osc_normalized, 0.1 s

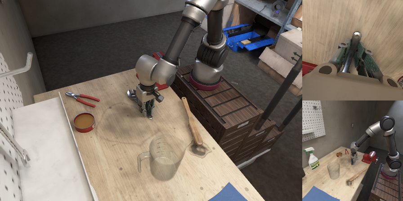R 698 28 918, 0 0 -100, 100 9 0, 22. Camera 1027 619 1681, -36 -60 -72, -89 46 6

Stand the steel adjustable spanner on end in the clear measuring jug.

[0.000, -0.006, 0.030, 0.045, -0.003, 0.001, 1.00]
